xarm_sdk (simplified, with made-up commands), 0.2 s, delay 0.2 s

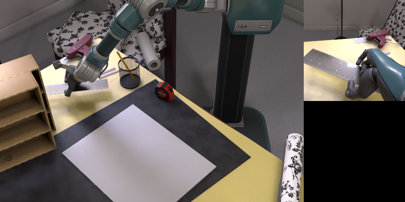R 270 -680 43, 9 -44 -89, -98 -20 0, 28, tips 17 18 108, 16 77 108, 7 43 66, -10 40 59, -21 40 54. Camera 1496 -275 1209, -70 -5 -71, -4 100 -3
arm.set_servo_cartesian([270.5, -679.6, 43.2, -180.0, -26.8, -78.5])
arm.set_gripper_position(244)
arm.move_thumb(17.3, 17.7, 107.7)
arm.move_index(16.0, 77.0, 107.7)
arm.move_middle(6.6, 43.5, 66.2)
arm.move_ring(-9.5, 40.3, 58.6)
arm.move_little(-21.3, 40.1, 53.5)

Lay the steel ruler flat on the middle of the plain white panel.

arm.set_servo_cartesian([280.8, -652.2, 49.6, -180.0, -26.8, -78.5])
arm.set_gripper_position(110)
arm.move_thumb(17.8, 31.3, 103.7)
arm.move_index(18.0, 63.1, 102.6)
arm.move_middle(6.6, 44.5, 63.1)
arm.move_ring(-10.5, 41.8, 56.7)
arm.move_little(-21.5, 41.6, 50.7)
